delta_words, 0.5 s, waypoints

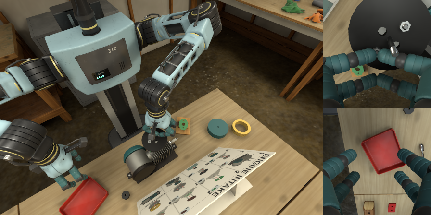R -309 507 151, 1 100 0, 55 0 -84, 54, tips 18 -35 131, 19 35 131, -19 34 131, -19 -35 131. L -43 542 297, 0 100 0, -97 0 22, 0, tips 19 8 109, 19 -9 109, -19 -5 108, -19 6 108. Base. Camera 723, -5 79 61, 100 7 0

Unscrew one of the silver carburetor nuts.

R away 1 open 1t500500500i500500500m500500500r500500500 L left 5 down 1 away 2 ccw 17 close 1t500494495i500510493m500509493r500491493 B501500500
